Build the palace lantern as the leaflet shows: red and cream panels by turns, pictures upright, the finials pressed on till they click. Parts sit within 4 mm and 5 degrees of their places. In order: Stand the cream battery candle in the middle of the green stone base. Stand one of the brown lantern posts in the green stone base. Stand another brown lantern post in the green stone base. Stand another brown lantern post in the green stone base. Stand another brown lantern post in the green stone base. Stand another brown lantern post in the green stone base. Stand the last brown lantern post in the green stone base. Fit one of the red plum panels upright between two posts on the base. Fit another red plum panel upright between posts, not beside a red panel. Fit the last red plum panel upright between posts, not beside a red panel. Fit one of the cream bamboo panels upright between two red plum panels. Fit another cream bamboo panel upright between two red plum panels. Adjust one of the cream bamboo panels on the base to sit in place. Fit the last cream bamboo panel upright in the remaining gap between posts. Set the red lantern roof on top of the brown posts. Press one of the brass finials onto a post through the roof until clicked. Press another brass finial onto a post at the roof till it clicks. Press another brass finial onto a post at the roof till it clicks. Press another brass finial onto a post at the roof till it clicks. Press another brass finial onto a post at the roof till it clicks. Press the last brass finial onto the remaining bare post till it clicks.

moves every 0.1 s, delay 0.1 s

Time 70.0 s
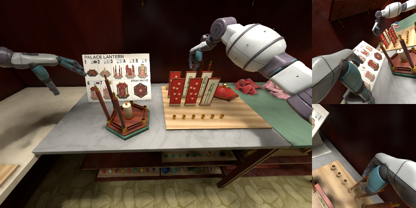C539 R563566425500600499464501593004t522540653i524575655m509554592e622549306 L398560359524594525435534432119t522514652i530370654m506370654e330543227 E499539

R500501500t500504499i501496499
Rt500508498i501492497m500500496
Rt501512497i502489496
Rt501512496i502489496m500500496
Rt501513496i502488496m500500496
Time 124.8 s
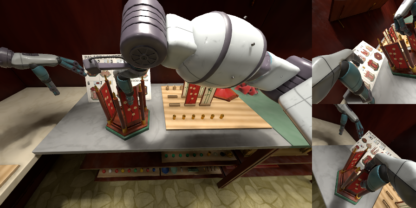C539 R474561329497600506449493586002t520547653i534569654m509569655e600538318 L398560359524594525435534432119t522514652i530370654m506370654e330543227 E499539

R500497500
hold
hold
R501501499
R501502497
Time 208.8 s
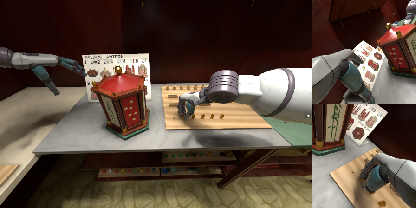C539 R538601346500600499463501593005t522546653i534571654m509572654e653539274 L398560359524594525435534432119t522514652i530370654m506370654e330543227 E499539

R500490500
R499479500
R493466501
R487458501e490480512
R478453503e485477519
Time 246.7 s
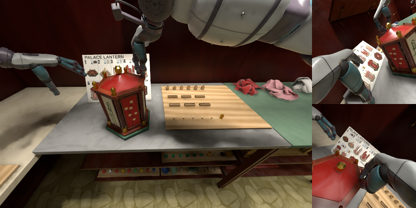C539 R485546358498600500463499593005t521544653i534567654m509571655e608512310 L398560359524594525435534432119t522514652i530370654m506370654e330543227 E499539

R500502499t500499500i500500499m500501500
Ri500501500
R500500500t500499500i500501500m500501500
Ri500501500m500501500
R500498500t500499500i500501500m500501500
R500490500t500496500i500506500m500505500
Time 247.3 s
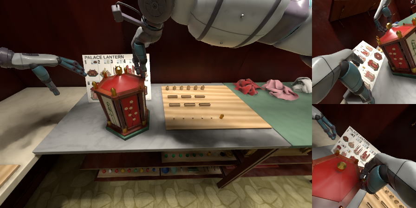C539 R484546358498600500463499593010t521541653i534569654m509573655e608512311 L398561359524594525435534432119t522514652i530370654m506370654e330543227 E499539

R502479500t500492500i500511500m500508499e499488497
R511469499t500494500i500509500m500506499e506485492
R522465497t500498500m500503500e515486487
R537471496e527494482
R548481495e537501477
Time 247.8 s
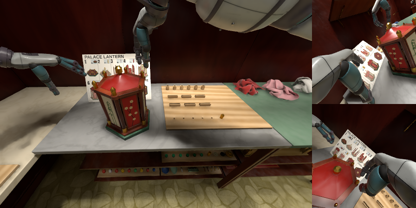C539 R489534357498600500463499593025t521535653i534580654m509581654e611506307 L398560359524594525435534432119t522514652i530370654m506370654e330543227 E499539

R554498495e542509474
R554509495i499500501e544516472
R552518495e541518471
R550523495499500499500
R549525495
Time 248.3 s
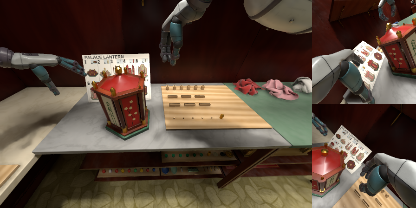C539 R517533355497600500463499593025t521535653i534580655m509581655e632512293 L398560359524594525435534432119t522514652i530370654m506370654e329543227 E499539

R549527495
R548529495e535521463
R547530495e530518463
R547529496500500499500e528518462
R546530496
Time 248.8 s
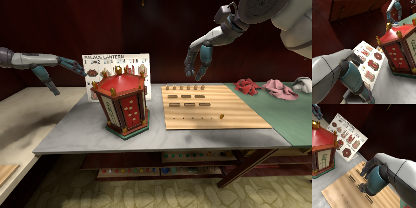C539 R543549352498600500463499593025t521535653i533580655m509581655e652525274 L398560359524594525435534432119t522514652i530370654m506370654e329543227 E499539

R546531496
R546531496
R545533495
R544534495
R542536496499500499500
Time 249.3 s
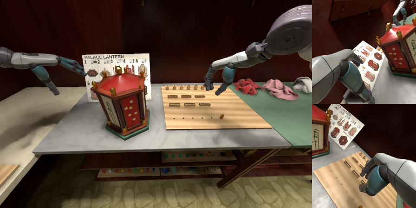C539 R568565349498600500463500593025t521535653i533580655m509581655e664535252 L398560359524594525435534432119t522514652i530370654m506370654e329543227 E499539

R539539497
R534541497
R527541497
R516535498
R507525500
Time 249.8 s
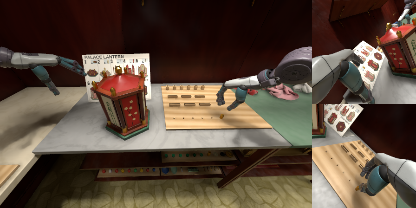C539 R587586347499600499463501593025t521535653i533580655m509581655e670541235 L398560359524594525435534432119t522514652i530370654m506370654e329543227 E499539

R501513500
R500504500
hold
hold
R500508500
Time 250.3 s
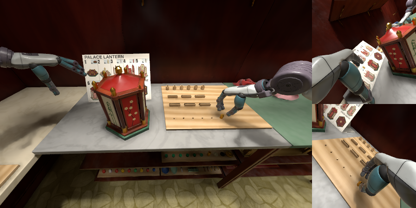C539 R589593347499600499463501593025t521535653i533580655m509581655e671542233 L398560359524594525435534432119t522514652i530370654m506370654e330543227 E499539

R501516500500501500500t501501500i500497500m500498500e501498499
R501518500t501504500i500494500m500495500
R501514500i500493500m500495500
R500511499t500504501i500493500m500495500
R500504500t500503501i500493500m500494500
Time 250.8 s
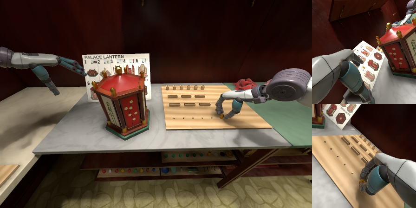C539 R590600347499600499464501593017t522538653i533575655m509577655e671542233 L398560359524594525435534432119t522514652i530370654m506370654e330543227 E499539

R500500500501500499500t500504500i500493499m500494500
Ri500498499m500494499
R500500500500500500500i500497499m500499499
Rt500509497i499495498m499497498
Rt501514496i499492498m499495498
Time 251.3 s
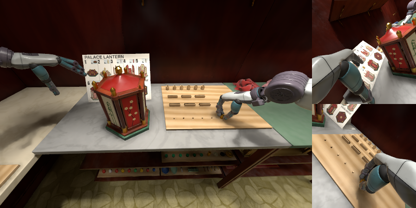C539 R590601347500600500464500593009t522540654i534569655m510571655e671542233 L398560359524594525435534432119t522514652i530370654m506370654e330543227 E499539

hold
Ri498493498m500495498
hold
R500499500
R500491500
